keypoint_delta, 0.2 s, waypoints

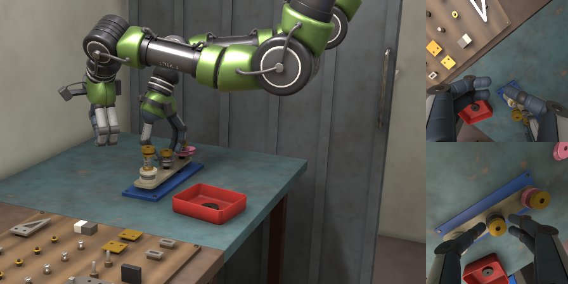R -104 484 1463, 14 98 12, 74 -19 65, 38, tips 0 -28 146, 12 27 147, -12 27 146. L -221 407 1266, 0 100 0, -41 0 91, 19, tips 0 19 130, 12 -17 130, -12 -17 131. Base. Camera 560, 1 30 95, 100 -2 0

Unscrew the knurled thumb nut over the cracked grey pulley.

R497499505511498510497505465t500508500i500492500m500493500 L500500500498500504501500496t500500500i500499500m500500500 B500500500
